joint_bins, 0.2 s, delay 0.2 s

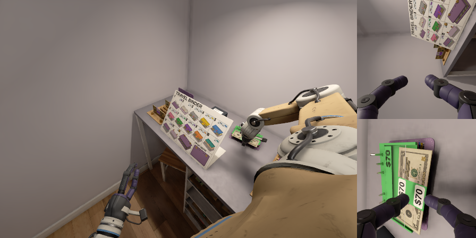R joints 43 85 -90 85 -33 -35 -17, 239 -736 57, 14 -58 -80, -20 78 -60, 21, tips 0 -18 146, 0 19 147. L joints 31 14 -94 101 41 -16 26, 371 -106 230, 66 -75 0, 0 0 -100, 24, tips 0 20 146, 0 -20 147. Torso joints 699. Base. Head -40 39. Camera 79 -59 669, 59 -50 -63, -65 -76 0

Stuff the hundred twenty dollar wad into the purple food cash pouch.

128 128 128 127 127 129 128 41 128 128 128 128 128 128 128 128 128 128 128 128 128 48 128 128 128 128 128 128 128 128 128 128 128 128
